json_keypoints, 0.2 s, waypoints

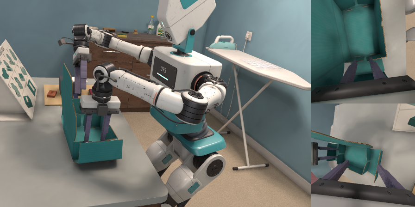R 486 -101 172, 11 49 -87, -5 -87 -50, 112. L 505 188 85, 5 -9 -100, -99 9 -5, 48. Base. Camera 816 1096 625, -48 -80 -37, -88 46 14
{"right": {"points": [473.5, -160.0, 275.6, 489.3, -44.0, 204.6, 483.0, -158.4, 139.0]}, "left": {"points": [500.0, 198.9, 204.8, 471.8, 191.4, 83.6, 539.0, 185.5, 87.2]}, "base": [0.0, 0.0, 0.000]}

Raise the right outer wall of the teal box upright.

{"right": {"points": [477.7, -201.9, 237.4, 489.6, -77.9, 180.5, 483.5, -183.8, 101.8]}, "left": {"points": [500.4, 198.8, 186.4, 468.7, 193.0, 65.7, 537.9, 186.8, 67.8]}}
